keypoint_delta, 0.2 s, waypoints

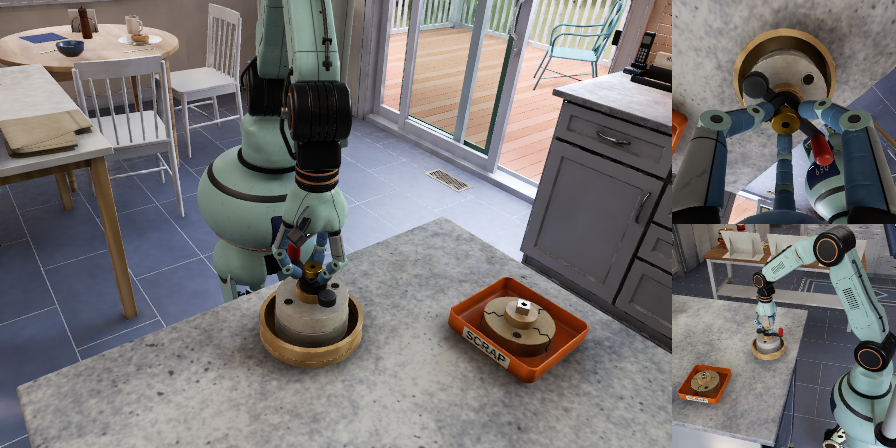R -11 483 633, 0 100 1, -72 -1 70, 32, tips 0 -21 146, 22 14 146, -22 13 146. Base. Camera 617, 3 53 84, 100 -5 0

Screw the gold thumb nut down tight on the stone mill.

R500499501516500519483500481t500497500i499498500m500499500
